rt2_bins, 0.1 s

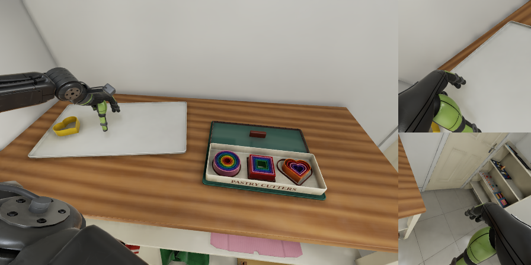R 328 -482 271, 1 0 -100, 87 -49 1, 96, tips 15 -12 123, 21 106 124, 4 106 125, -13 107 122, -28 104 102. L 383 584 90, 0 0 -100, -88 -48 0, 93, tips 15 7 124, 23 -101 126, 6 -100 125, -10 -40 66, -22 -40 60. Base. Head 30 44. Camera 90 41 522, 62 36 -69, 50 -87 0

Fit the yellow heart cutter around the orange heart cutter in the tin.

0 128 128 128 128 128 128 0 128 128 128 128 128 128 128 128 128 128 128 128 128 128 128 121 150 128 128 128 136 10 128 128 128 128 128 128 128 128 128 128 128 128 128 128 128 128 128 128 128 128
